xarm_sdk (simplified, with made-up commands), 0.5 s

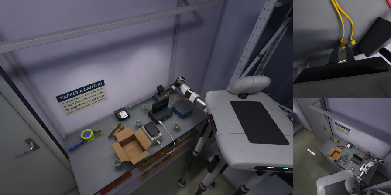R 848 384 29, -14 57 -81, -86 33 38, 20. Base. Camera -581 551 1253, 73 5 -68, 6 -100 -1
arm.set_servo_cartesian([847.7, 383.6, 28.9, 154.8, 26.8, -122.9])
arm.set_gripper_position(156)
base.move(0.0, 0.0, 0.0)

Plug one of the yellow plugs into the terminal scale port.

arm.set_servo_cartesian([838.0, 388.4, 25.1, 161.5, 27.8, -119.9])
base.move(0.1, 0.1, 0.0)
